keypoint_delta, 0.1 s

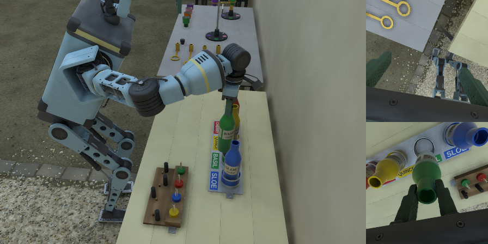R 168 681 921, -2 100 0, -29 0 -96, 28. L -18 566 1651, 0 100 0, 6 0 -100, 110. Base. Camera 945, 0 63 78, 100 -1 0

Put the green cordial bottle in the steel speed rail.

R522504495500501493503501504 L500500500 B500500500
